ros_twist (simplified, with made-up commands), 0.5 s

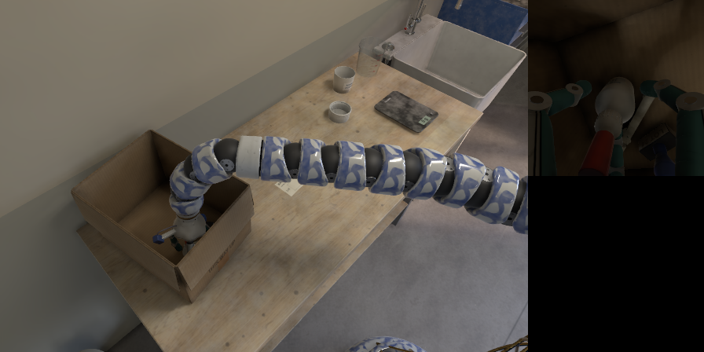R 757 340 953, -12 19 -98, 81 -55 -20, 66, tips 0 -42 146, 35 21 147, -35 21 147. Camera 292 519 1871, 44 -44 -78, -70 -72 1

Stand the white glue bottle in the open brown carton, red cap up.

twist: {linear: {x: 0.001, y: -0.001, z: 0.040}, angular: {x: 0.00, y: 0.00, z: 0.00}}
gripper: {position: 0.068}
thumb: {thumb_x: 0.000, thumb_y: 0.000, thumb_z: 0.000}
index: {index_x: 0.000, index_y: 0.000, index_z: 0.000}
middle: {middle_x: 0.000, middle_y: 0.000, middle_z: 0.000}
